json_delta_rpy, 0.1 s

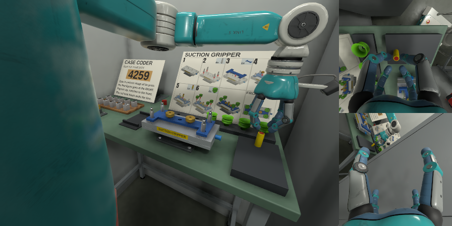R 420 -252 300, 39 91 -17, 91 -36 20, 126, tips 0 -73 123, 72 0 123, 0 72 123, -72 0 123. L 495 219 87, -1 0 -100, -29 -96 0, 28, tips 0 21 123, 21 0 123, 0 -21 123, -21 0 123. Base. Head 59 23. Camera 124 79 255, 47 79 -40, 86 -52 0

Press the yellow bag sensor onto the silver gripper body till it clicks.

{"left": {"position": {"x": -1.5, "y": 0.3, "z": -6.9}}}
